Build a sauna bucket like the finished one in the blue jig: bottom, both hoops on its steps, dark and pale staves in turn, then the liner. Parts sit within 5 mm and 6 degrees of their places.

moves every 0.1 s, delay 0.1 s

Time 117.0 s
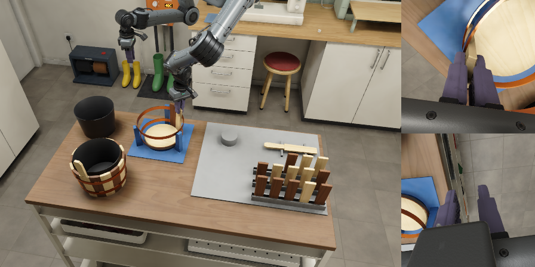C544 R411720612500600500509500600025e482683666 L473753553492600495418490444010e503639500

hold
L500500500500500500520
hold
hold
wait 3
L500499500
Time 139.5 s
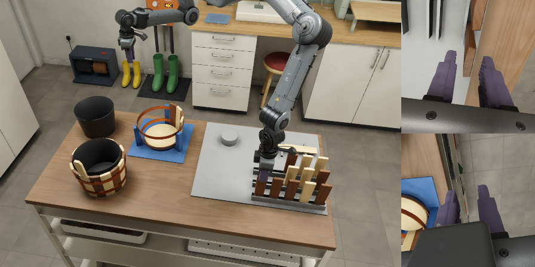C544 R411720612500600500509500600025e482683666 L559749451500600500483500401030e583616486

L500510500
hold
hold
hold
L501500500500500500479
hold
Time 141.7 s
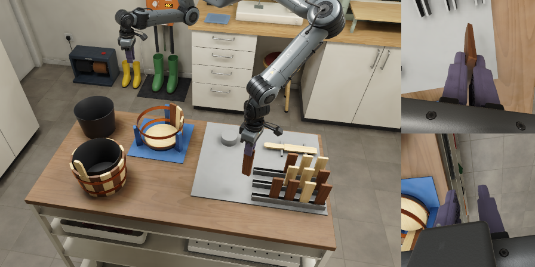C544 R411720612500600500509500600025e482683666 L543727464500600500445500416010e592607490

L470491524500518500500
L470492525500519500500
L470492525500519500500e483501491
L471492525501518500500
L470491524500518500500
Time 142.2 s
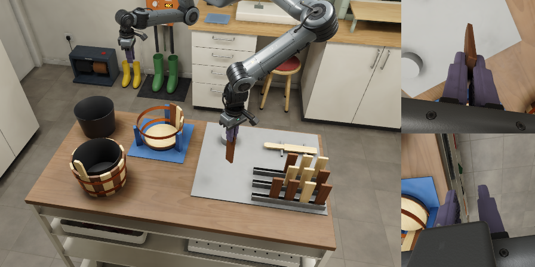C544 R411720612500600500509500600025e481683666 L527722478500600500419500441010e587608486

L471492525500518500500
L470491525500518500500
L471491525501518500500
L471492525501519500500
L471492525500519500500
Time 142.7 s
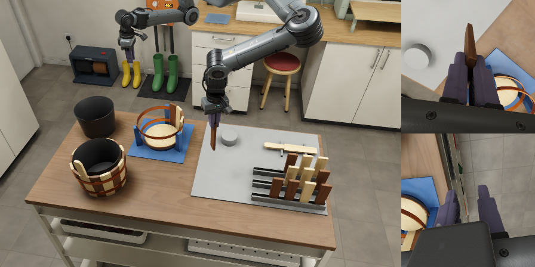C544 R411720612500600500509500600025e481683666 L510717491500600500404500472010e575610481

L470492525500518500500e465501492
L470493525500518500500
L470493525500518500500
L471494525500518500500
L470495525500518500500
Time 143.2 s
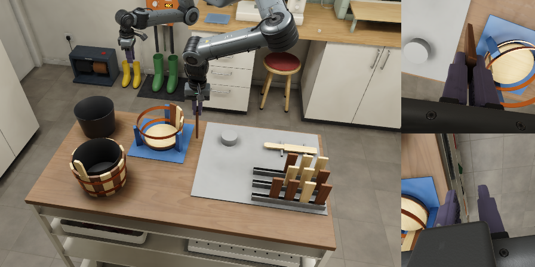C544 R411720612500600500509500600025e481683666 L494713505500600500400500508010e556611477

L470496525500518500500
L470498526500519500500e457500503
L470499526500519500500
L470499525500518500500
L475499520500514500500
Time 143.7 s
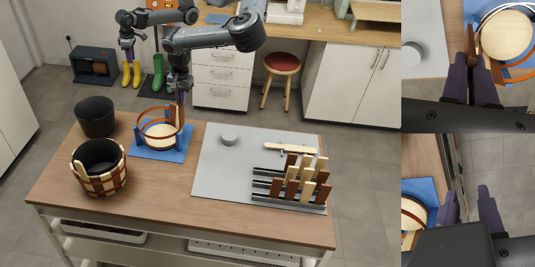C544 R411720612500600500509500600025e481683666 L477712519500600500409500542010e533613478

L482499515500511500500
L490500508
L497500503501502500500
hold
hold
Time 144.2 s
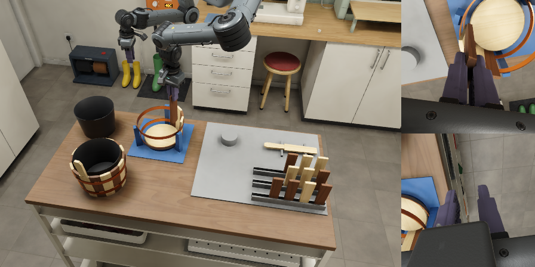C544 R411720612500600500509500600025e482683666 L470711524500600500416500554010e522614481

L505516496502500505500
L510532492505500508500
L510541495504500505500
L503543500
L499543504500500501500e494521507
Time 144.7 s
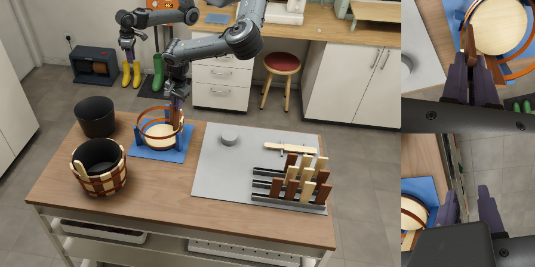C544 R412720612500600500509500600025e482683666 L473725523493600505417491554010e531620480

L501540504e492519508
L501532502
L502525501
L502520500
L501517501
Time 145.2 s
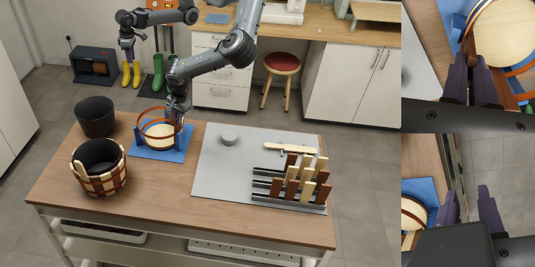C544 R411720612500600500509500600025e481683666 L474744524493600505417491554010e528630484

L500515501
L500515500
L500514500
L499512501
L499507500
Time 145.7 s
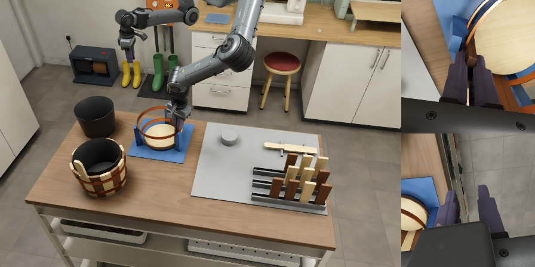C544 R411720612500600500509500600025e481683666 L473752524492600505417491554010e527635486

L500502500
hold
hold
L500500500500500500520
hold
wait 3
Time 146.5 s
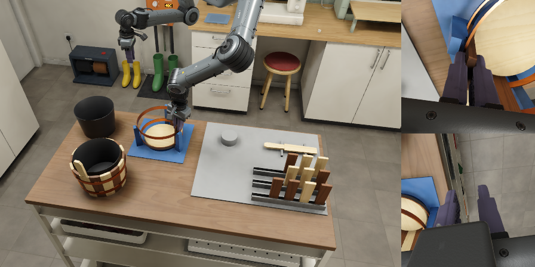C544 R411720612500600500509500600025e482683666 L473753525492600505417491554014e527636487

hold
hold
hold
L500495499
L501486499
L507478496499496500500
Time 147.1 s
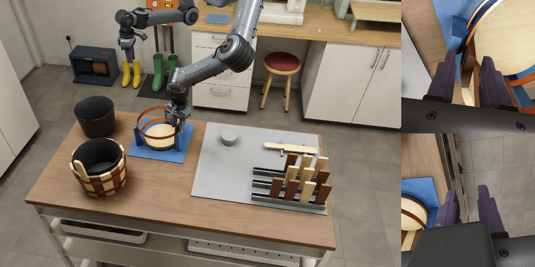C544 R411720612500600500509500600025e482683666 L473752524492600505417491554030e527636487

L516473492499491500500
L525477486500486499500e529483487
L533488481500483499500e534486490
L538496480500482499500
L539500480500482499500
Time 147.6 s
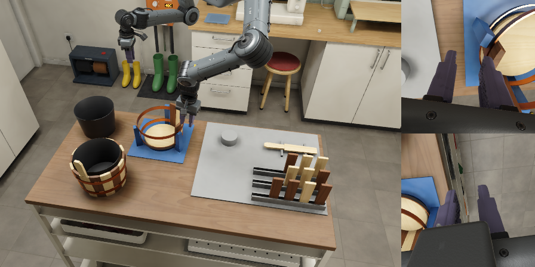C544 R411720612500600500509500600025e482683666 L486741517492600502406492534030e539628481

L538500479500482499500
L538500479500482499500
L538500480500482499500
L538501480500482499500
L539501480500482499500
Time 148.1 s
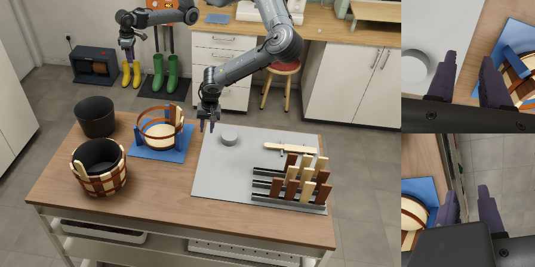C544 R411720612500600500509500600025e482683666 L507741506494600500400494500030e562624481

L539500479500482499500
L539500479500482499500
L538500479500482500500
L538500479500482499500
L538500480500482499500
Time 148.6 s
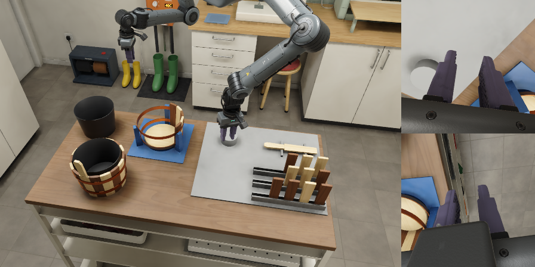C544 R411720612500600500509500600025e482683666 L529741495495600498406495466030e581617485

L538500480500482499500
L540500480501482499500
L538500479501482500500
L538500480500482500500
L538500480500482499500
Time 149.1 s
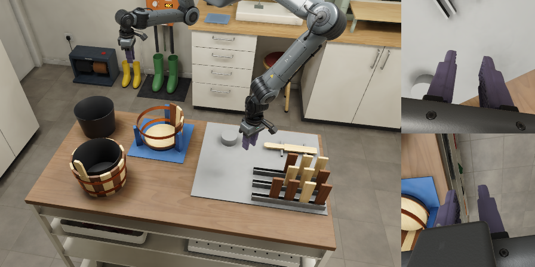C544 R411720612500600500509500600025e482683666 L550741484497600498424497435030e594610491

L538500480501482499500
L538500480501482500500
L539500480501482500500
L539500480501482499500
L538500480500482499500
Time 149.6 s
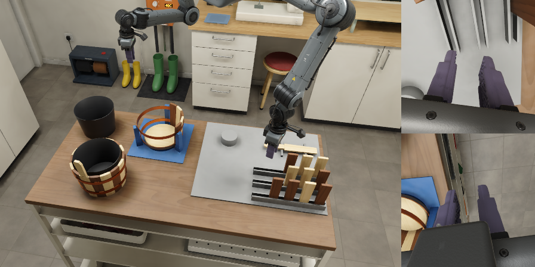C544 R411720612500600500509500600025e482683666 L572741473499600499451499413030e600605495

L537502480500482499500
L538506481501482500500
L530512484501485500500
L518521491500490500500
L506525496500495500500
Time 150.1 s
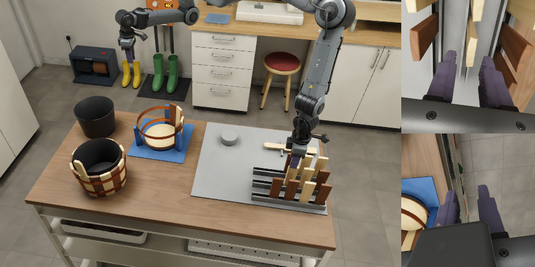C544 R412720612500600500509500600025e482683666 L591745464500600500480500402030e600606495

L501521499
L500513500
L501506500
hold
hold
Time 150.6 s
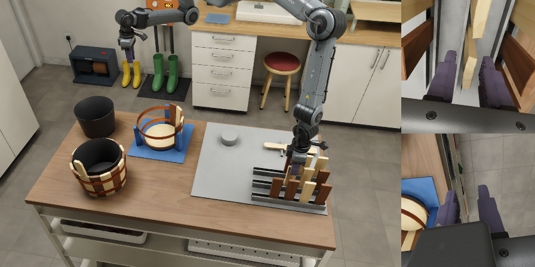C544 R411720612500600500509500600025e482683666 L592753463500600500483500402030e595613492

hold
hold
L499500500500500500479
hold
L500500500
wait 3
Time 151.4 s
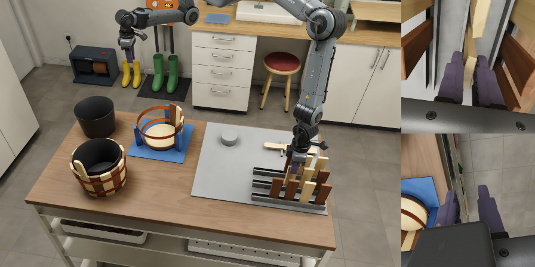C544 R411720612500600500509500600025e482683666 L592753463500600500483500402011e595613492

L500498500
L500489500
L499478500500500500497
L498465501500503500500
Re500501500 L493457503500507500500e526472518
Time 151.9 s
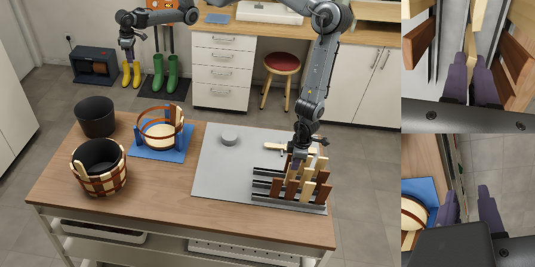C544 R411720612500600500509500600025e482683666 L591746463500600500482500402010e598609494

L484462507500512500500
L474472512501517500500
L468480515501519500500
L465485515500520500500
L464489516500520500500
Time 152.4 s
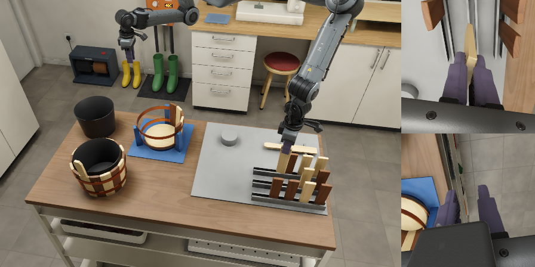C544 R411720612500600500509500600025e482683666 L579729469500600500455500410010e607599501

L463491517500519500500
L463493517500519500500
L463493516500519500500
L463493516500519500500
L463493516501519500500
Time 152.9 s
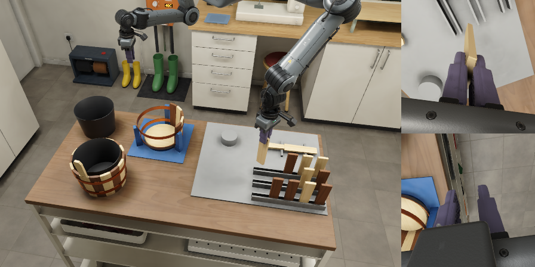C544 R411720612500600500509500600025e482683666 L559725478500600499426500433010e605599499

L463493517501519500500
L463493516500519500500
L463493516500519500500
L463493516500519500500
L463493517500519500500
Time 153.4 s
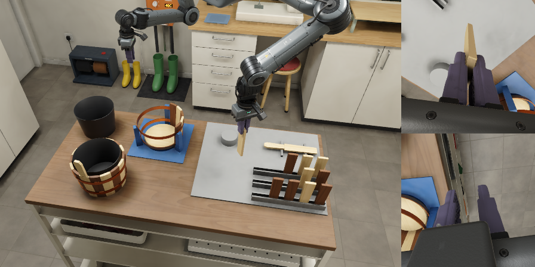C544 R411720612500600500509500600025e481683666 L538721486500600500407500464010e597605493

L463493517501519500500
L463493516501519500500e472510485
L464493516500519500500e469508485
L463493516500519500500
L463493517500519500500
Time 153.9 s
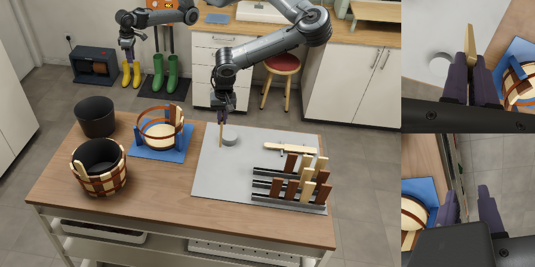C544 R411720612500600500509500600025e481683666 L518717495500600500400500501010e583611485

L463493516500518500500
L463494516500519500500
L463494516500519500500
L463494517500519500500
L462495517500519500500e457504496
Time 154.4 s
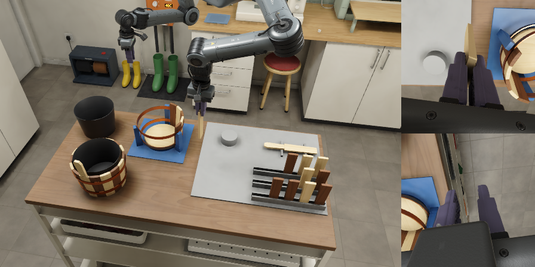C544 R411720612500600500509500600025e481683666 L497713504500600500407500537010e562617479

L462497517500519500500e454497497
L463497517500519500500e453492499
L463498516500519500500e452490502
L463499516500519500500e455493505
L464499516500518500500e459498508
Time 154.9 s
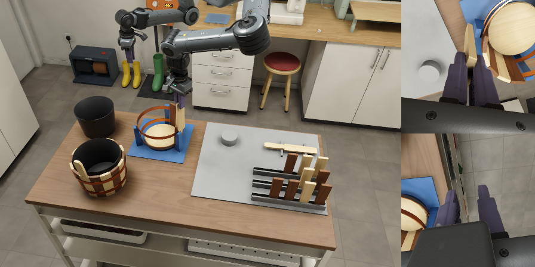C544 R411720612500600500509500600025e481683666 L476712513500600500427500568010e536615478

L469499514500515500500e467499508
L476500511500512500500
L487500506500507500500
hold
hold
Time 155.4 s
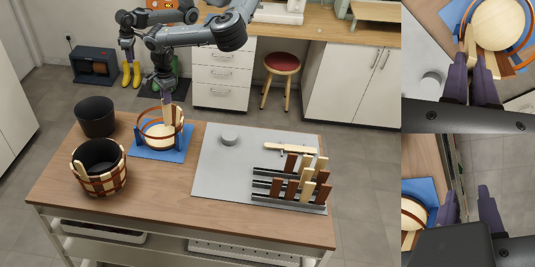C544 R411720612500600500509500600025e481683666 L463711519501600500443501582010e519615482

hold
hold
L504516494505500504500
L507532490509500506500
L508541493507499504500
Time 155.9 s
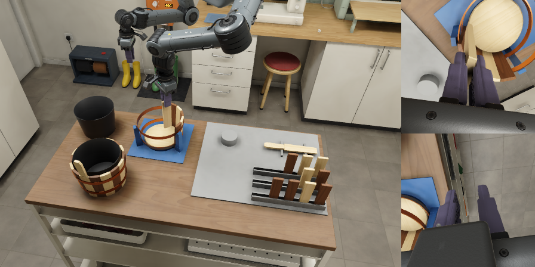C544 R411720612500600500509500600025e482683666 L464716517497600504443495582010e523616481

L502542500
L501543503
L502540503
L502533501
L502525501
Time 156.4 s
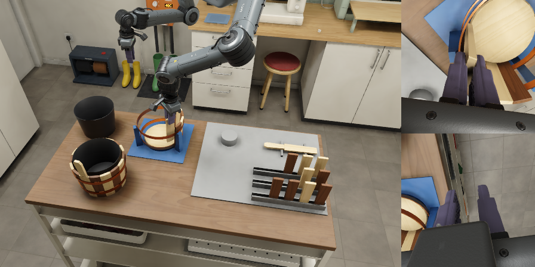C544 R411720612500600500509500600025e481683666 L466739517495599509443490581010e526628484

L502520500
L501517500
L500515500
L500515500e495505504
L500514501
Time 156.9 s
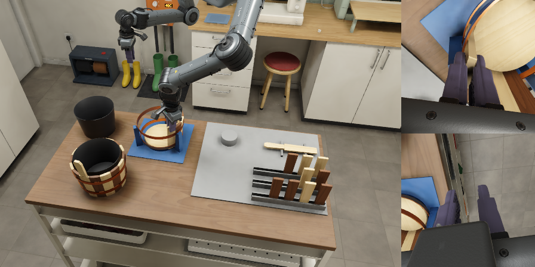C544 R411720612500600500509500600025e482683666 L467749517494599509443490581010e525634487

L499512501
hold
L500502500
hold
hold
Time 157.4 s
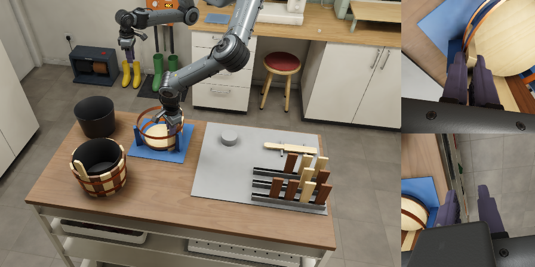C544 R411720612500600500509500600025e482683666 L466753517494599509443490581010e523637488

L500500500500500500520
hold
hold
hold
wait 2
L500498500
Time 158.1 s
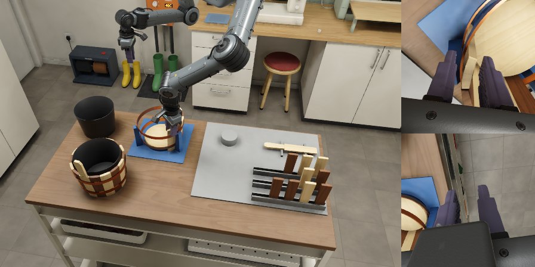C544 R411720612500600500509500600025e482683666 L466753517494599509443490581030e523637488

L501489499
L502480497
L508475493500494500500
L516476489500487500500
L524484484499483499500
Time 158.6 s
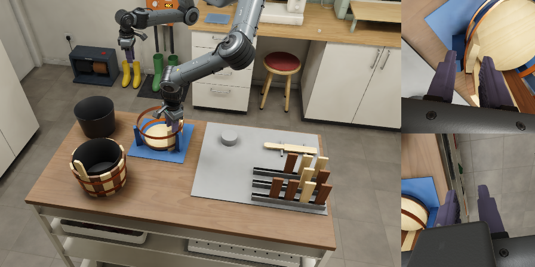C544 R411720612500600500509500600025e482683666 L469744515493599508438490578030e527632485

L528493481499482499500
L530498480500481499500
L531500480500481499500
L530500480499481500500
L530500480499481500500
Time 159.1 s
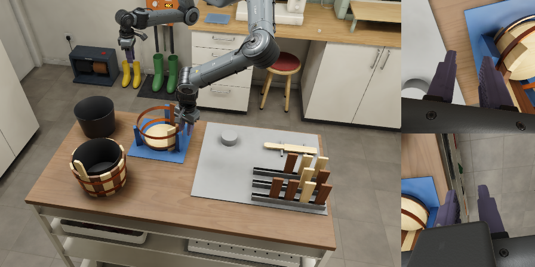C544 R411720612500600500509500600025e482683666 L485741505493600504414492551030e545629481

L531500480500481499500e528490498
L530500480500481499500
L530500480500482499500
L531501480500482499500
L530500479500481499500
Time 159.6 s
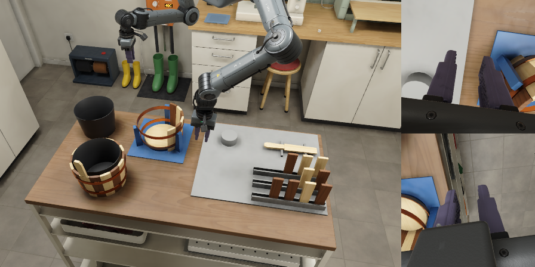C544 R411720612500600500509500600025e482683666 L502741494493600501402493518030e561624481

L530500480500481499500
L530500481500481499500
L531500480500481499500
L531500480500482499500
L530500480500482499500
